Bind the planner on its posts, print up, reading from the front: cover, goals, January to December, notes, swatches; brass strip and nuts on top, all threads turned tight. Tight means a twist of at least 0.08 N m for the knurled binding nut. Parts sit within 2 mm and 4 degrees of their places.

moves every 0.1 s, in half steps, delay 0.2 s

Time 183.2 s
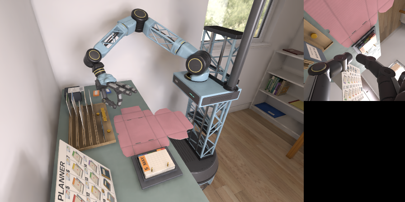C534 R452630441547576456582444490006t500484676i530625657m500514678r470622659e480541564

R427490577511474522500
R427490577511474522500e504494502
R426490578512476523500e503502508
R426492578510476525500e503498505
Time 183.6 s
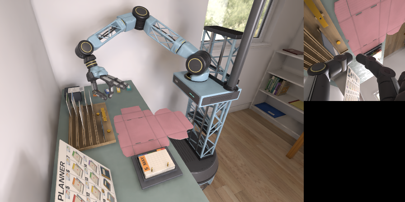C534 R437627458540586470591458503006t500484676i530625657m500514678r470622659e481537563

R427492577509474523500e506492501
R429492576512474523500e504492499
R425494574512476523500e504494499
R421498572511476522500
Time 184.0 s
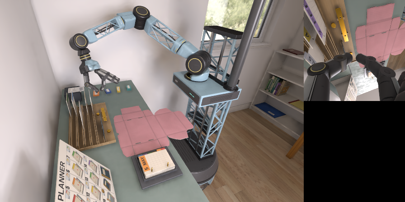C534 R419625477529594483595475520006t500484676i530625657m500514678r470622659e483537565

R416510558510478520500
R412526539507482517500
R421536513505490511500
R439538494
